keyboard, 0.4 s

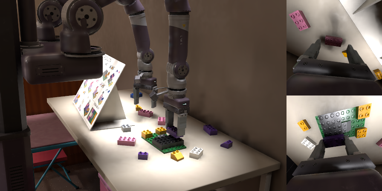R 123 420 1058, 1 100 0, -49 0 87, 62. L 15 421 1375, 1 100 0, -84 1 54, 84. Base. Camera 481, 0 27 96, 100 -2 0

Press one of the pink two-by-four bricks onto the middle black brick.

R> d3 f8 w1 q1 x10 L> d2 f14 s2
